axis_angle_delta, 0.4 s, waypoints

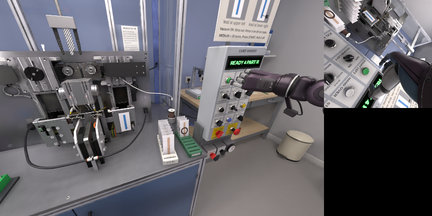R 442 -468 401, 90 -44 0, 44 90 0, 39, tips 12 4 96, 13 75 97, 5 36 62, -9 34 55, -18 33 50. Base. Head -20 26. Camera 136 -35 496, 85 -31 -43, -34 -94 0

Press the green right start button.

position: -0.6 -14.8 -1.1; rotation: 0.02 -0.02 -1.00 10.4; gripper: 3.9; thumb: 0.0 -0.1 0.0; index: 0.0 0.0 0.0; middle: 0.0 0.0 0.0; ring: 0.0 0.0 0.0; little: 0.0 0.0 0.0
base: 0.0 0.0 0.0
